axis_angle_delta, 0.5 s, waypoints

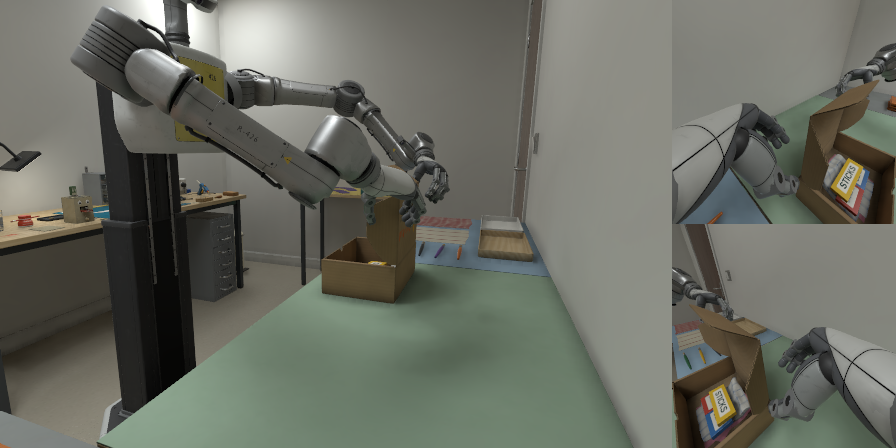R 712 -175 211, -22 59 -78, 87 48 12, 52, tips 13 17 134, 25 85 135, 6 85 136, -12 85 131. L 719 193 211, -23 -58 -78, -85 51 -12, 52, tips 13 -16 134, 25 -84 135, 7 -85 135, -11 -85 131. Base. Camera 890 -942 344, -35 92 -19, 93 36 0

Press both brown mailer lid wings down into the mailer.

right position: -0.4 5.6 -0.1; rotation: 0.03 0.10 -0.99 2.4; gripper: 5.2; thumb: 0.0 0.0 0.0; index: 0.0 0.0 0.0; middle: 0.0 0.0 0.0; ring: 0.0 0.1 0.0
left position: -0.6 -5.6 -0.1; rotation: -0.12 0.02 0.99 2.7; gripper: 5.2; thumb: 0.0 0.1 0.0; index: 0.0 0.0 0.0; middle: 0.0 0.1 0.0; ring: 0.0 0.0 0.0
base: 0.0 0.0 0.0
